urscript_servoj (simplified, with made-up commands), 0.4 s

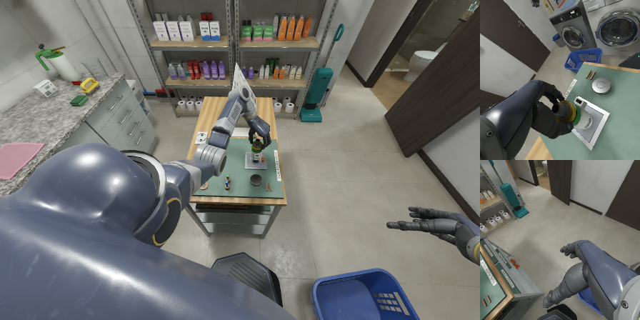R joints 68 35 -47 125 43 -104 61, 436 -262 300, 17 57 -80, 79 -57 -23, 96, tips 15 -12 123, 21 106 124, 4 106 125, -13 107 122, -28 104 102. L joints 18 56 -6 40 42 -103 -98, 589 236 156, 1 0 -100, -1 100 0, 43, tips 19 -14 125, 24 -73 126, 5 -70 125, -10 -43 56, -22 -42 51. Torso joints 735. Head 32 53. Camera 103 32 728, 50 32 -80, 53 -85 -1
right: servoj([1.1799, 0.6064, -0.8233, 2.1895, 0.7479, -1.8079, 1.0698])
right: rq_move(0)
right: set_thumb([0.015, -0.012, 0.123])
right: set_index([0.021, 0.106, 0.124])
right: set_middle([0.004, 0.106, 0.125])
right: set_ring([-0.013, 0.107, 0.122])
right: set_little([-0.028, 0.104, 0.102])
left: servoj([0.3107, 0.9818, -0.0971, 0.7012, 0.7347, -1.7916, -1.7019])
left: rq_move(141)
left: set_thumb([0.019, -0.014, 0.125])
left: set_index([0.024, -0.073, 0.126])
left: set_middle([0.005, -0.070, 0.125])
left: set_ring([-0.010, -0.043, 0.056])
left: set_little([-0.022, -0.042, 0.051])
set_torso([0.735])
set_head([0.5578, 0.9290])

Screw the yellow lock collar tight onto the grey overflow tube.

right: servoj([1.1809, 0.6057, -0.8232, 2.1895, 0.7483, -1.8079, 1.0685])
left: servoj([0.3145, 1.0033, -0.0960, 0.7206, 0.7365, -1.8379, -1.6843])
left: rq_move(104)
left: set_thumb([0.018, -0.006, 0.125])
left: set_index([0.024, -0.083, 0.126])
left: set_middle([0.005, -0.082, 0.125])
left: set_ring([-0.010, -0.042, 0.058])
left: set_little([-0.022, -0.041, 0.053])
